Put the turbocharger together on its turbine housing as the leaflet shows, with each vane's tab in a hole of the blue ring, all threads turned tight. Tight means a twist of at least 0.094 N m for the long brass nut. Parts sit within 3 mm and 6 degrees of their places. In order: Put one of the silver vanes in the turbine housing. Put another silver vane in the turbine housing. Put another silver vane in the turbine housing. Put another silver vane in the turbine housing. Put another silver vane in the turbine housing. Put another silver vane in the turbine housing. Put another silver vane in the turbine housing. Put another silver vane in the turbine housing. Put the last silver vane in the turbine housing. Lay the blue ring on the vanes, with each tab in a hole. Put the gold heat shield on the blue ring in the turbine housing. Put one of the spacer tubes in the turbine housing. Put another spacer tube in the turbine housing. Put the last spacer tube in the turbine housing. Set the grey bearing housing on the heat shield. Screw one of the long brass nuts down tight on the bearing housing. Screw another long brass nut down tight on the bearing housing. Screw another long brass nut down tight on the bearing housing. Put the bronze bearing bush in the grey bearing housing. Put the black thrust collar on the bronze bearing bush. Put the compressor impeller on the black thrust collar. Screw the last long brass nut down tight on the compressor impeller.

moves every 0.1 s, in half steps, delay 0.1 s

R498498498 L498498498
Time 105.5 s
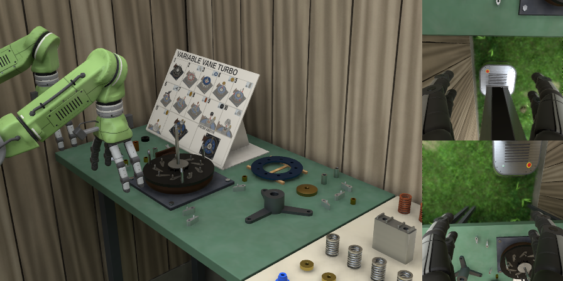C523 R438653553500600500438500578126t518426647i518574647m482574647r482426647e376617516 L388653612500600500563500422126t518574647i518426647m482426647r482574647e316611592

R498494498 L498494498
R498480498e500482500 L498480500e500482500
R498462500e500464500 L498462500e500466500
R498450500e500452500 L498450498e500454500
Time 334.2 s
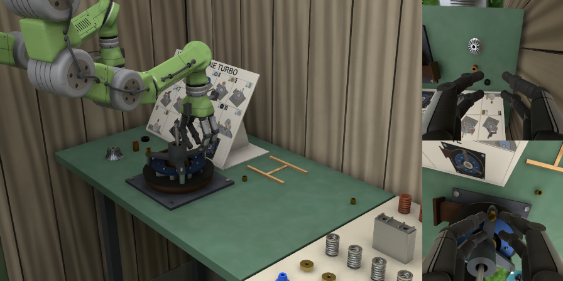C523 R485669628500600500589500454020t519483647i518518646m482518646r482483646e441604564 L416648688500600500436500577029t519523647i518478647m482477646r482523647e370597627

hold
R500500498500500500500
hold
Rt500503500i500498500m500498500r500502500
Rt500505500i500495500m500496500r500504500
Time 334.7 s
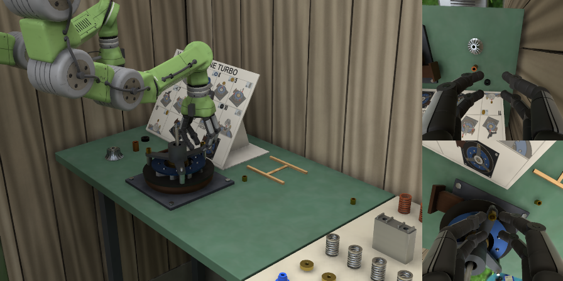C523 R485669628500600500591500459019t519483647i518518646m482517646r482483646e441604565 L416648688500600500436500577029t519523647i518478647m482477646r482523647e370597627

R498498498500502500500m500495500r500504500
R498498498500504500500t499505500i500495500m500495500r500505500
R498498498502506500500t499500500i500495500m500496500r500505500
R498498498502510500500t500512495i500483493m500484493r500516493
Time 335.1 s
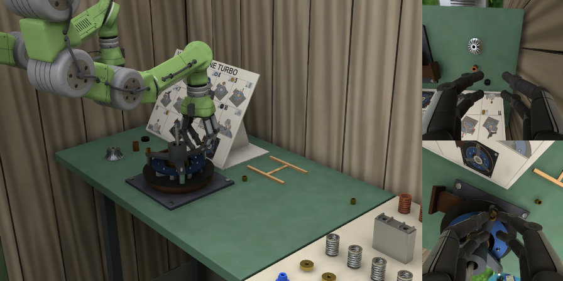C523 R485669628500600500590500457011t518487647i518514647m482512646r482488646e441604564 L416648688500600500436500577029t519523647i518478647m482477646r482523647e370597627

R498498498500522500500t500523487i500468481m500471482r500529482
R492498503500558500500t500526485i500465477m500470480r500530480
R489498509500596500500t500523487i500470481m500477485r500523485
R489498513500616500500t500523488i500469482m500477486r500523486
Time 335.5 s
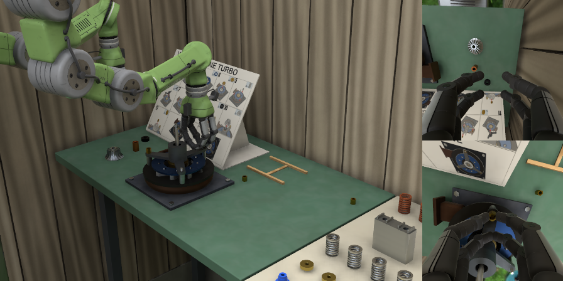C523 R483669629500600500567500426007t518489646i518511646m482505643r482495643e440605565 L416648688500600500436500577029t519523647i518478647m482477646r482523647e370597627

R491498515500620500500i500470483r500523487
R495498514500620500500
R499498516500622500500
R503498516500622500500t501522489m500477487
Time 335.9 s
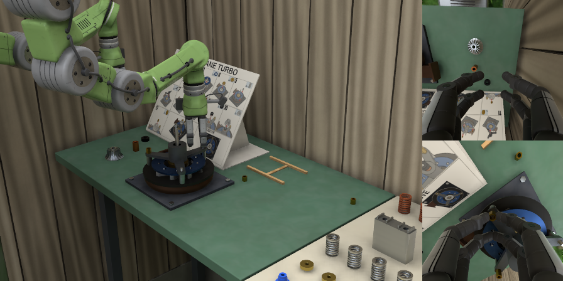C523 R482669633500600500487500401007t518489646i518512646m482505643r482495643e441606568 L416648688500600500436500577029t519523647i518478647m482477646r482523647e370597627

R507498513502622500500m500478487r500522487
R511498511502622500500t500521489i499470483
R513498509500622500500i499471484m500478488r500521488
R514498505500620500500
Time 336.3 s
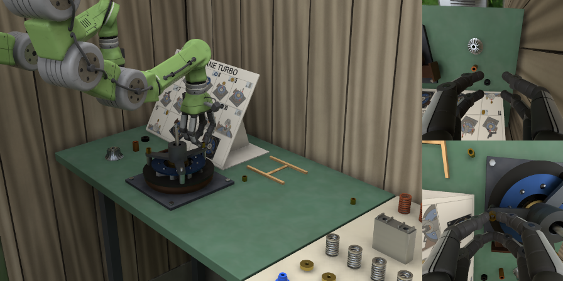C523 R484669636500600500416500446007t518489646i518511646m482505643r482495643e443606571 L416648688500600500436500577029t519523647i518478647m482477646r482523647e370597627

R516498503500620500500t500520490i499472485m500479489r500520489
R518498498500622500500i499473485m500480488
R518498494500622500500i499473486m500480489r500519489
R515498491500622500500t501519491i499474486m500481489
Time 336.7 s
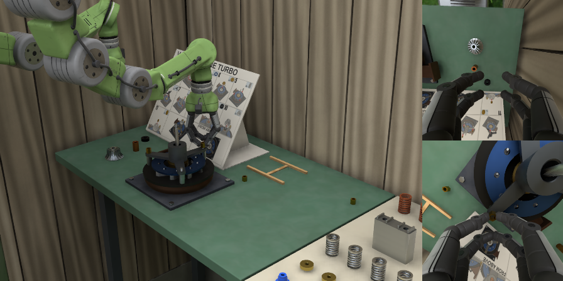C523 R488669637500600500404500529007t518489646i518512646m482505644r482495643e445606572 L416648688500600500436500577029t519523647i518478647m482477646r482523647e370597626

R515498487500620500500i499474486r500518490
R511498483500620500500t501518491i499475487m500482490
R508498481500622500500i499475487
R504498480500622500500i499475488m500483491r500517491
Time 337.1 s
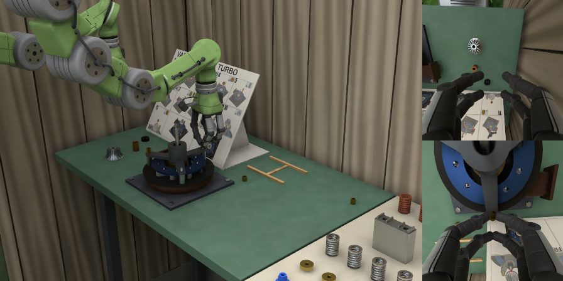C523 R491669634500600500460500592007t519489646i518512646m482505644r482495643e446607571 L416648688500600500436500577029t519523647i518478647m482477646r482523647e370597626

R500498478502620500500t500517492i499476488
R496498478502620500500i499476488
R492498481500622502500i499476487m500484491r500516491
R488498483500622502500i499476487
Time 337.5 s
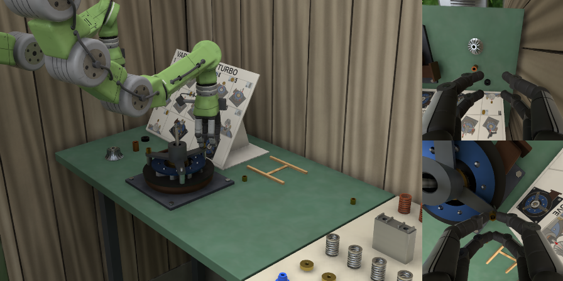C523 R491669630500600500544500590007t519489646i518512646m482505644r482495644e445610568 L416648687500600500436500577029t519523647i518478647m482477646r482523647e370597626

R487498485500612500500t500516492i499477488m500484492r500516492
R491498491500572500500i499477488
R496498494500528500500i498477488r500515492
Ri498477489
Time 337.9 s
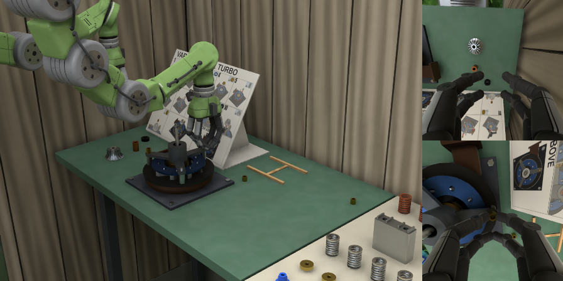C523 R489669628500600500584500554007t519489646i518512646m482505644r482495644e443612566 L416648687500600500436500577029t519523647i518478647m482477646r482523647e370597626

R500498498500500500500i498477489m500485492
Rt500516493i498477489
Rt500512495i499482492m500488494r500512494
R500498498500496500500t500504498i500494497m500496498r500504498
R500498500500486500500t500499500i500501500m500501500r500499500
R504498504500448500500i500501500m500501500r500499500
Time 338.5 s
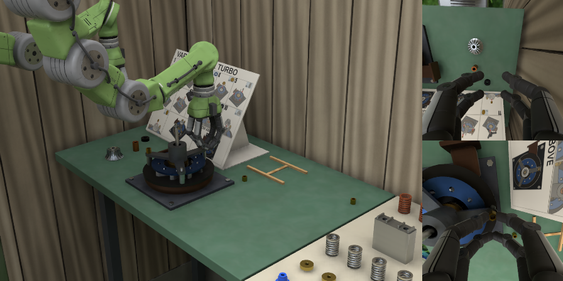C523 R489669628500600500583500556009t519488647i518513646m482506644r482494644e443612566 L416648688500600500436500577029t519523647i518478647m482477646r482523647e370597627

R509498509500406500500t500499500i500501500m500501500r500498500
R509498513500382500500t500498500i500502500m500502500r500498500
R507498515500378500500t500495499i500503499m500506500r500495500
R501498516500378500500t500495499i500504499m500508501r500493501
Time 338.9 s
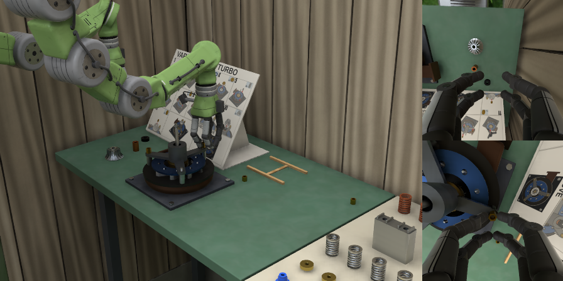C523 R491669631500600500531500595014t519485647i518515647m482508644r482491644e445609569 L416648688500600500436500577029t519523647i518478647m482477646r482523647e370597627

R497498516502378500500t500497500i500502500m500507502r500493502
R493498515502378500500m500505502r500495502
R489498513500376498500m500503501r500496501
R485498511500376498500t500501500
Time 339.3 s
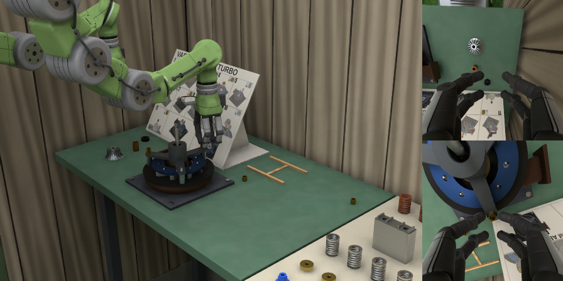C523 R491669635500600500447500585021t519481646i518518646m482516646r482484646e446607571 L416648688500600500436500577029t519523647i518478647m482477646r482523647e370597626

R483498510500378500500
R482498506500378500500m500501500
R482498502500378500500
R482500496500378500500
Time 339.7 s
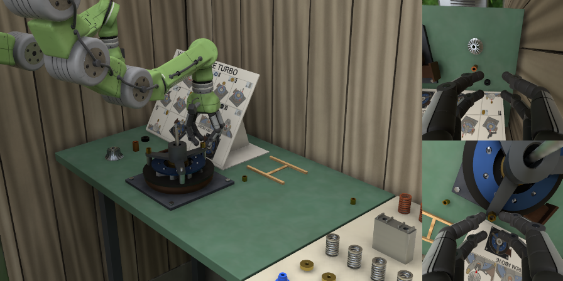C523 R487669637500600500401500513020t519482646i518518646m482517646r482482646e444606572 L416648688500600500436500577029t519523647i518478647m482477646r482523647e370597627

R481500492500378500500
R483498489502378500500
R485498485500376500500
R488498483500376500500
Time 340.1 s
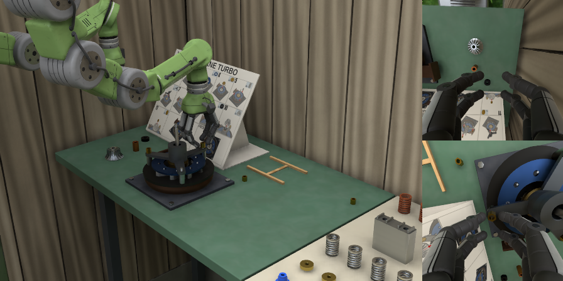C523 R484669636500600500426500432020t519482646i518518646m482518646r482482646e442606570 L416648688500600500436500577029t519523647i518478647m482477646r482523647e370597627

R492500481500378500500
R496500480500378500500
R498500478500378500500
R504498480500378500500
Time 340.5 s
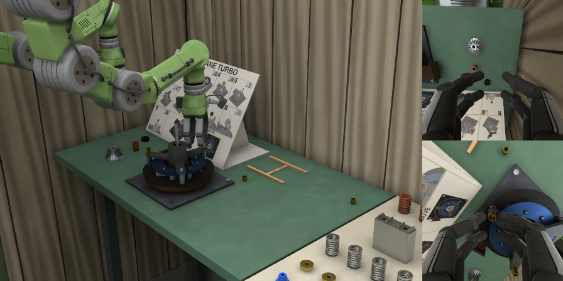C523 R482669632500600500506500400020t519482646i518518646m482518646r482482646e440606567 L416648688500600500436500577029t519523647i518478647m482477646r482523647e370597627

R506498481500378500500
R511498483500376500500
R513500485500384500500
R509500491500426500500
